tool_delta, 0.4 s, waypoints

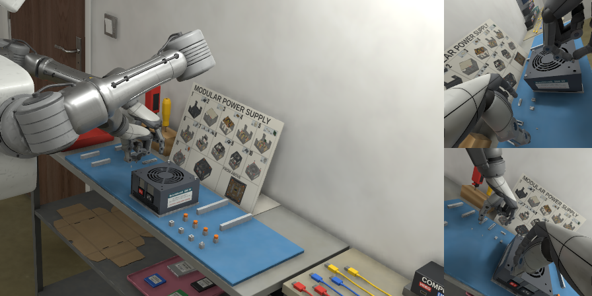R -186 784 1632, 6 99 13, 74 -14 65, 0, tips 19 44 122, 19 60 125, 7 48 68, -11 47 61. L -172 814 1785, 0 100 0, -99 0 15, 54, tips 11 -3 134, 16 -99 135, 7 -47 80, -11 -44 71. Base. Camera 922, 4 41 91, 100 -9 0

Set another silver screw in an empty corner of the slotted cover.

R499497522500501500500t499502499i501494496m500500502r500499500 L500500500500500500499t500500500i500500500m500500500r500500500 B500500500
